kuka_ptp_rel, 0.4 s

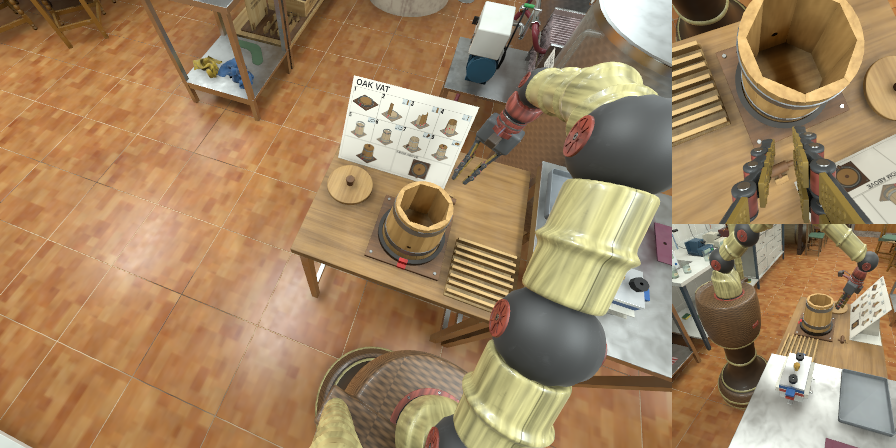R joints -12 49 -5 81 13 69 14, 665 188 1027, -27 15 -95, 16 98 11, 19. Torso joints 292. Base. Camera 33 226 1763, 37 23 -90, 53 -85 0

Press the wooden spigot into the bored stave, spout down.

PTP_REL {A1 2.06, A2 1.70, A3 0.12, A4 -2.68, A5 3.43, A6 0.31, A7 -18.80}
GRIP(77.1)
